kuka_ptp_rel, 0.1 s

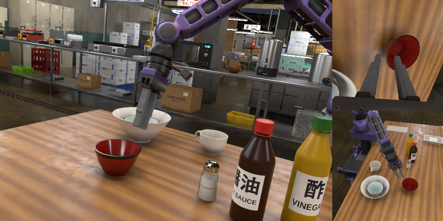R joints -33 51 6 76 19 42 23, 504 455 830, 0 38 -93, 0 93 38, 26. Torso joints 54. Camera 136 1037 1038, 45 -86 -23, -87 -48 11

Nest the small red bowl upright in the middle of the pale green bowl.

PTP_REL {A1 -0.30, A2 1.59, A3 -0.01, A4 -1.28, A5 -0.05, A6 -0.37, A7 0.09}
